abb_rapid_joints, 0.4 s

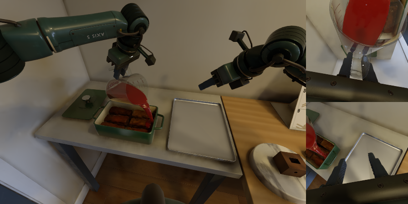R joints 73 58 -55 118 -107 76 26, 508 -192 1019, 56 32 -76, 51 -86 0, 53. L joints 105 15 -95 73 -102 103 -70, 579 127 1019, 27 38 -89, -83 56 -2, 22. Torso joints 330. Base. Head 0 40. Camera 115 0 1268, 77 0 -64, 0 -100 0
T_ROB_R: MoveAbsJ [72.6,57.5,-54.5,117.5,-106.5,76.2,25.5], vmax, fine, tool0;
T_ROB_R: g_MoveTo 52.6;
T_ROB_L: MoveAbsJ [105.0,15.1,-95.4,72.9,-102.0,102.6,-69.9], vmax, fine, tool0;
T_ROB_L: g_MoveTo 21.9;
Set_torso [330.4];
Set_base [0.0,0.0,0.0];
Set_head [0.0,39.9];

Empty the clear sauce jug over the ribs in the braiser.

T_ROB_R: MoveAbsJ [72.6,57.6,-54.5,117.7,-106.5,76.2,25.6], vmax, fine, tool0;
T_ROB_L: MoveAbsJ [105.9,15.7,-97.9,77.4,-105.5,103.3,-67.0], vmax, fine, tool0;
T_ROB_L: g_MoveTo 1.1;
Set_base [-0.2,0.0,0.0];
